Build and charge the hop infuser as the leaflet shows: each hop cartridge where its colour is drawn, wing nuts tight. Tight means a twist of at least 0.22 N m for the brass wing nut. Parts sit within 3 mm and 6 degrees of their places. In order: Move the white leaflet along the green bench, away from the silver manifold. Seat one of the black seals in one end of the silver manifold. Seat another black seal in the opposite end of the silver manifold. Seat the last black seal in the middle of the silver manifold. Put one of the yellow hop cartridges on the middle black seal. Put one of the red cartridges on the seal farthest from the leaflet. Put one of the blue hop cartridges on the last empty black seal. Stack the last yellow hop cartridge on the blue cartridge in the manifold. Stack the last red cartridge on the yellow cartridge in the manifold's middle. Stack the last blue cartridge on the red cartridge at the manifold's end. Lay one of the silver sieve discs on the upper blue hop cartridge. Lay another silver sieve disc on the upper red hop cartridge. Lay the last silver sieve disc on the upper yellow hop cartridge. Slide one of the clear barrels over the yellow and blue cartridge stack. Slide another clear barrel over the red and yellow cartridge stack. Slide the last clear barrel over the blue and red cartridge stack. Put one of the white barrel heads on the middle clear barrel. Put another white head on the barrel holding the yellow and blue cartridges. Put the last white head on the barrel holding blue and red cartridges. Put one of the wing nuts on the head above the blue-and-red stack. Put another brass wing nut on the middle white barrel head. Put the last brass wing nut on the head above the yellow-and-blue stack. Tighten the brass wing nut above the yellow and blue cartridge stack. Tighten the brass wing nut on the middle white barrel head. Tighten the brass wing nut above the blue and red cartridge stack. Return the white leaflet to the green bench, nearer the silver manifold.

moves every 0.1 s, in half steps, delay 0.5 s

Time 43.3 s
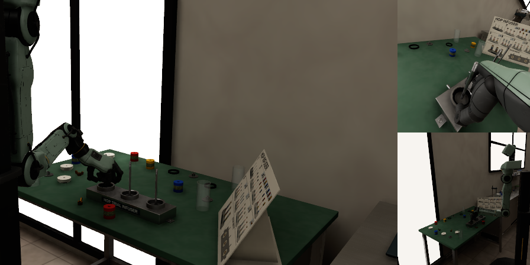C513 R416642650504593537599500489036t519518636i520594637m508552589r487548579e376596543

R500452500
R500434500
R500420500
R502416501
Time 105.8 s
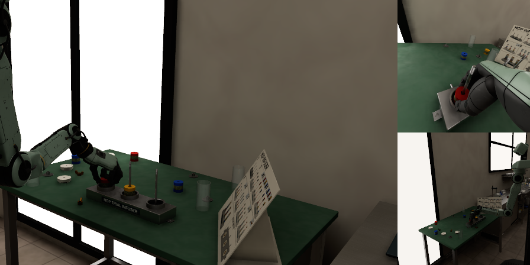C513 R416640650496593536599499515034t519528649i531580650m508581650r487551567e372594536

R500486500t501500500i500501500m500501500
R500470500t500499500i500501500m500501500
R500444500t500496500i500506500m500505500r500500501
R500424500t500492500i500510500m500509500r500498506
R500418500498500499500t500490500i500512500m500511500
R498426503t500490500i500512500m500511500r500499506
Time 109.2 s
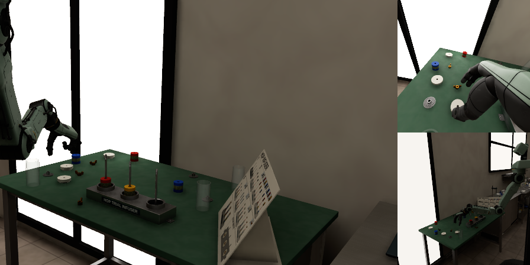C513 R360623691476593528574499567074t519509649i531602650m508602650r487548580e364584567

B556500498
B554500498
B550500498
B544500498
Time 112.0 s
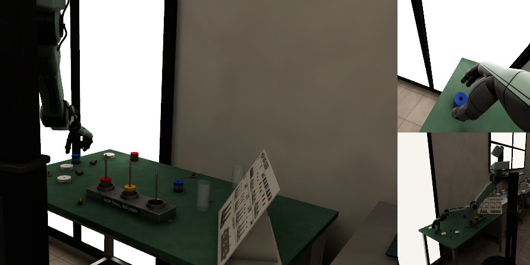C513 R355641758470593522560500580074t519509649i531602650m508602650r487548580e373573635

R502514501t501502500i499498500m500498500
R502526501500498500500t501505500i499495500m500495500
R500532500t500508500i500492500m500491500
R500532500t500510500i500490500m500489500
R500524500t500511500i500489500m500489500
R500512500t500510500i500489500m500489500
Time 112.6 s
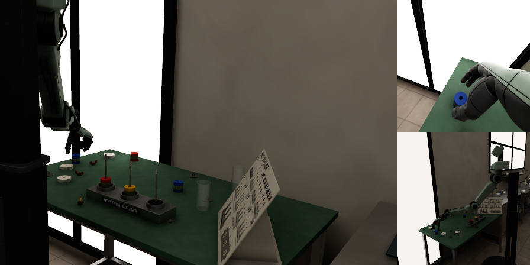C513 R355641758470593523560500580074t519509649i531602650m508602650r487548580e373573635

Rt500510500i500489500m500489500
Rt500510500i500495500m500494500
Rt500505500i500494500
Rt500504499i500497499m500496498r500500499
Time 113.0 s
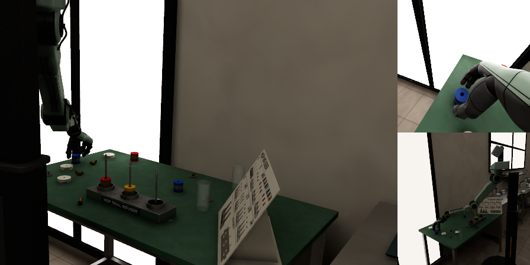C513 R356648758470593522559500581058t519517649i531594650m508594650r487548580e373571637

Rt501510497i499494498m499492497r500500497
Rt501514496i499494498m499491497r500500496
R500492500t501512497i499496499m500494498
R500480500t500513498i500494499m500492498r500500497
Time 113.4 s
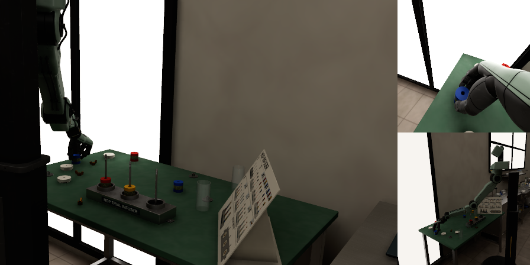C513 R356650758470593522559500581036t520527649i531582650m508583651r487548580e372570638

R500464500r500500497
R500452500r500500497
R500450500t501514497i499494499r500501497
R501460498t501516496i499493498m500491497r500501497
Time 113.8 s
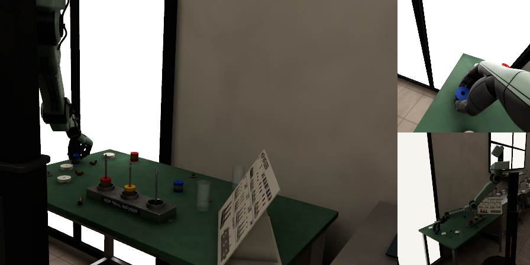C513 R356650758470593522559500581034t520527648i531580650m508581650r487548576e372571638

R500476500t501518496m500490497r500501497
Rt501519496i499492498r500501497
Rt501513497i499495499m499492497
Rr500501498
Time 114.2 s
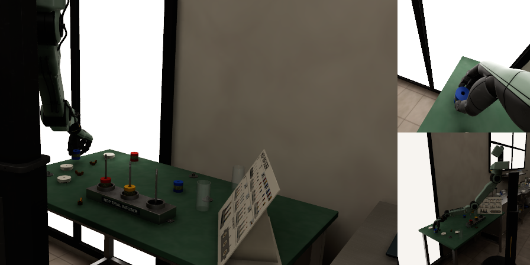C513 R356642758470593522559500581034t519527649i531580650m508581650r487548573e373573635

R501498498r500502499
R505488496
R510478488
R524468470500502500500
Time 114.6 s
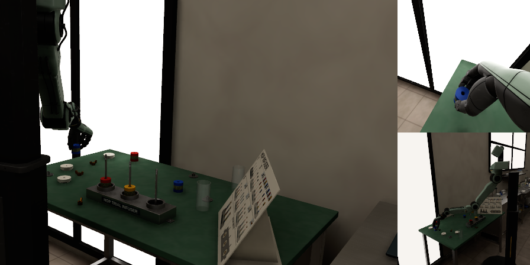C513 R356637758470593522559500581034t519528649i531579650m509581650r487550569e373574634

R536464454498504499500t501515497i499494498
R545460441498504499500t501517497i499493498m500491497
R552462434500504500500t501519496i499492498m500490497
R558466428
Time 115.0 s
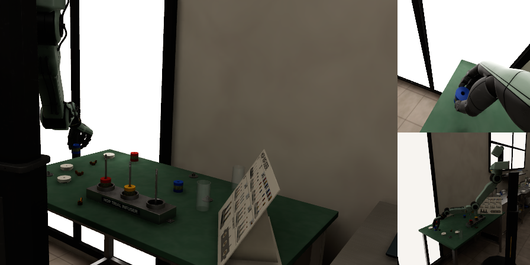C513 R356636757470593522559500581034t520527648i531580650m508581650r487552568e373574633

R561466423498502499500
R563466420498504499500
R563468420497504501500
R565470418497504501500
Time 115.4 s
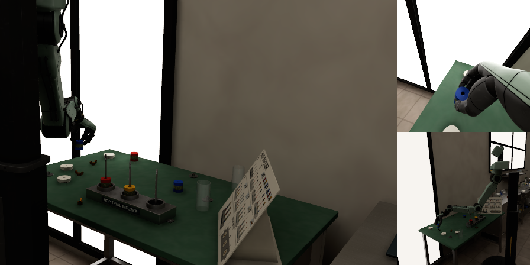C513 R363628748471593523561500579034t520527648i531579650m508581650r487552568e377581623

R565472418498504499500
R566474419498504499500
R566474419497504501500
R565474418497504501500
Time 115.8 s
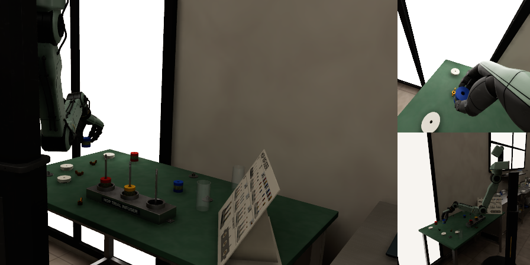C513 R377620731472593524563499577034t520528649i531579650m508581650r487552568e382589608

R565474418498504499500
R566474419498504499500
R566476419498504499500
R567478417498504499500
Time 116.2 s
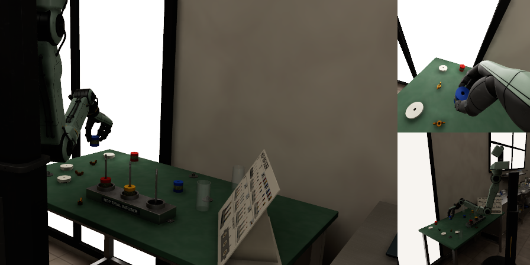C513 R391613713473593525566499575034t520528649i531579650m508581650r487552568e385594593

R567480417498504499500
R566480416497504501500
R566480416497506501500
R566482419
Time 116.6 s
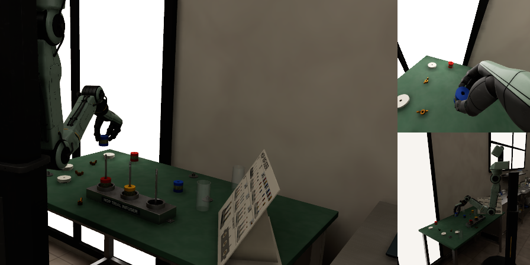C513 R405607695473593525568500573034t520528649i531579650m508581650r487552568e386596581

R566484419498504499500
R565484421498504499500
R564486422498504499500
R563488424498504499500
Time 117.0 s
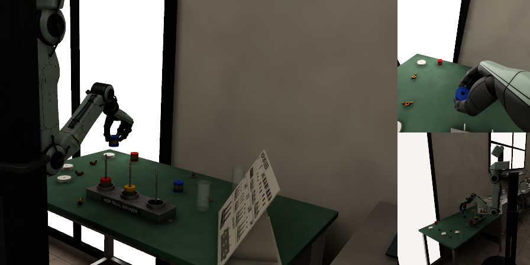C513 R420602676474593526570500571034t520528649i531579650m508581650r487552568e384596571

R561490423498504499500
R563488424498504499500
R564490422497506501500
R565496421
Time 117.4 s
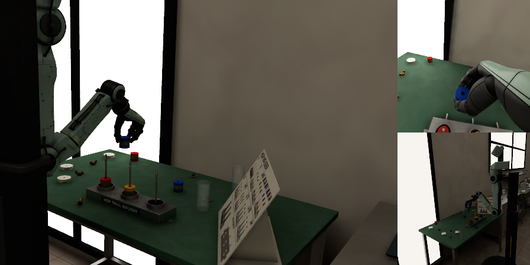C513 R434598658475593527573500569034t520528649i531579650m508581650r487552568e381596568

R567500417497504498500
R568504416497506498500
R563516424
R554528435497504501500
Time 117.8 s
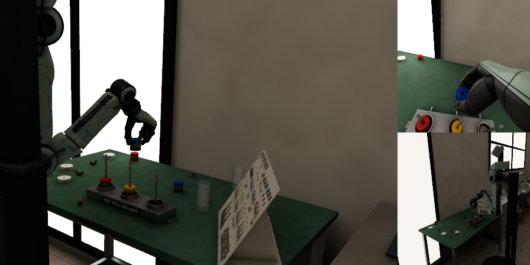C513 R449595639476593528575499566034t520528649i531579650m508581650r487552568e382596570

R536530459
R516528482
R503520495
Rt501516497i499493499m500491497
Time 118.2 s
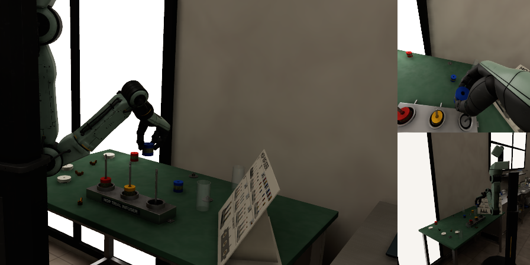C513 R462595623478593528577499564034t520528649i531579650m508581650r487552568e387596572

Rt500514497i499494499
Rt500513498i499495499m500492497
hold
hold
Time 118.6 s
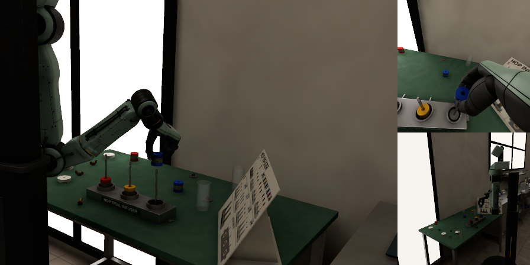C513 R470601614477593528578500563034t520528649i531579650m508581650r487552568e390596571

hold
R500504500503500502500
R501508498505500503500
R501514498
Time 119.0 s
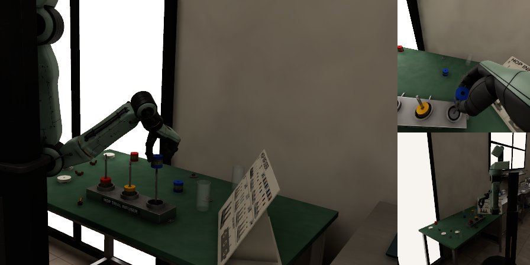C513 R470602613478594527578500562034t519527649i531579650m508581650r487552568e389596571

R500520500502500501500
R500532500
R498542499
R498556499
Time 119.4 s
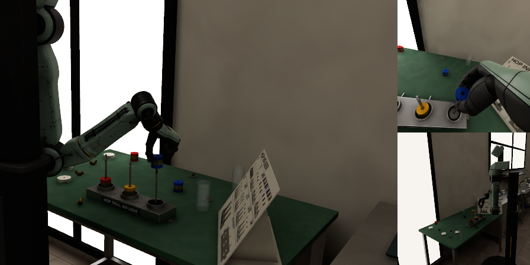C513 R470603614477593528578500562034t519527649i531579650m508581650r487552568e389596571

R500566500t501515497
R500570500i499494498
R500570500t501517496i499493498m499491497
R500570500t502519495m499490496
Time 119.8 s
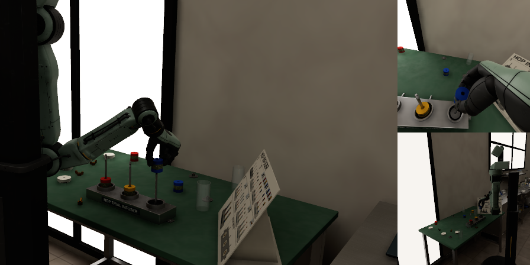C513 R470607613476592530578500562034t519527649i531579650m508581650r487552568e387596571

R498568499i499493498
R498556499
R500540500t501518496i499492498
R500524500
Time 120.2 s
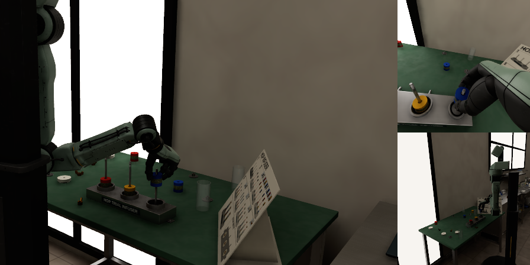C513 R470621613476592530578500563034t519527649i530579650m508581650r487552568e381596571

R500514500
Rt500515497i499493499m500491497
Rt500513498i500495499m500492498
hold
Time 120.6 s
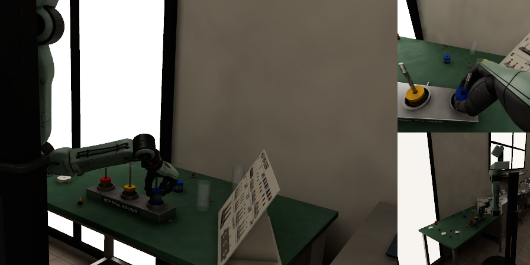C513 R470636613476592530578500562033t520528648i530580650m508581650r487552568e378596571

hold
Rt500507499i499498500m500496499
R500498500t500500499i499500500m500500499
Rt500499500i500501500m500501500
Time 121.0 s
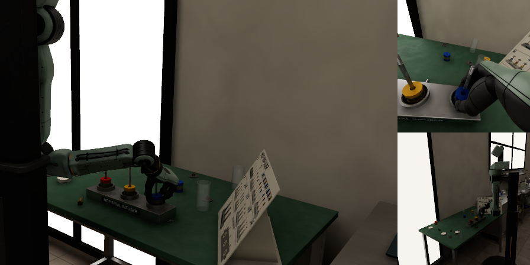C513 R470640613476592530578500562034t520528648i530580650m508581650r487552568e377596571

R500498500
R500488500t501500500i500501500m500501500
R500472500t500499500i500502500m500501500
R500446500t500496500i500505500m500505500r500500501
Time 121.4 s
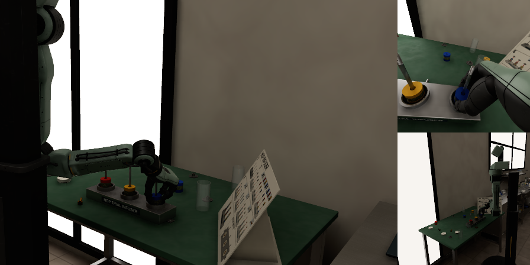C513 R470640613476592530578500562035t519527649i531580650m508581651r487552568e377596571

R500422500t500493500i500510500m500509500r500498505
R500408500500504500500t500491500i500512500m500511500r500497508
R502402501500510500500t500490500i500512500m500511499r500497508
R513406506500520500500t500490500i500511500m500511500r500499506
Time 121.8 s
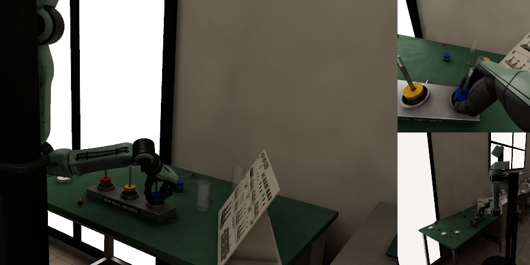C513 R470638613476593530578500562038t520525649i531581650m508583650r487552568e377596571

R527416513499530502500i500508500m500508500r500500504
R545434522499536502500t500497500
R562448530498536499500
R573464535498536499500t500501500
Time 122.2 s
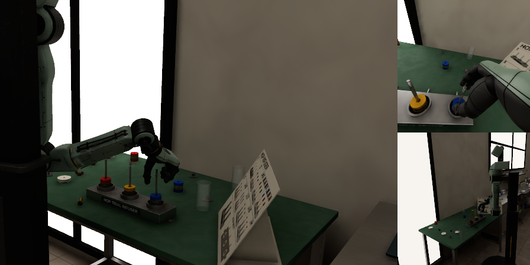C513 R470617613478593530581499559060t519516649i531594650m508594650r487549575e380596571

R576478537498536499500
R578492538498536499500
R579502539499536497500r500499501
R578512538499536497500
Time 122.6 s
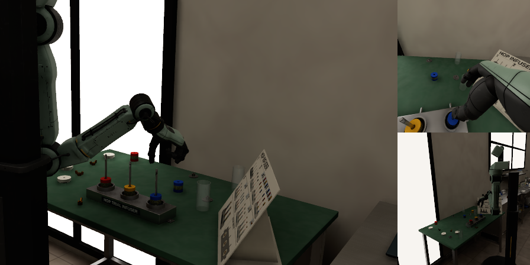C513 R478603617485593534592500540074t519509649i531602650m508602650r487549579e386596571

R578518538498538499500
R578524538497538498500
R576530537497536498500
R573536535498536499500
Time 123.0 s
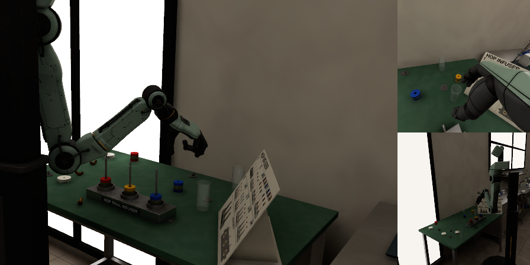C513 R496599625495593535599501513073t519510649i531602650m508602650r487549579e399595575

R571540534498536499500
R568546534497536498500
R565550532497536498500
R560554529498536499500
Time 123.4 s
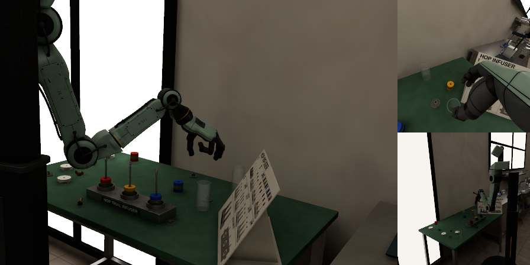C513 R513603634505594534599501485073t519510649i531602650m508602650r487548580e410592582

R552558526498534499500
R541558521497530501500
R532558516497528501500
R527558513498526499500
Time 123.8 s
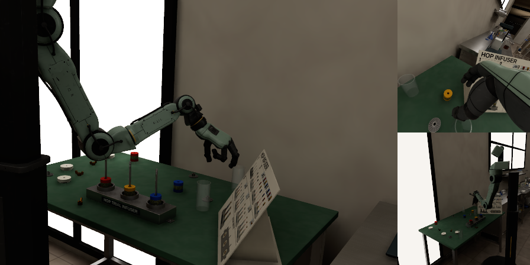C513 R529612641513594530591501458073t519510649i531602650m508602650r487548580e420587591

R521558509498524499500
R513558506499524502500
R507554504499520502500
R502542501
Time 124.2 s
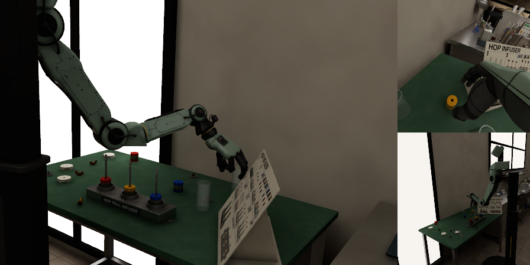C513 R542625647520595524576500435073t519510649i531602650m508602650r487548580e432578603

R498528499500504500500
R498512496
hold
hold
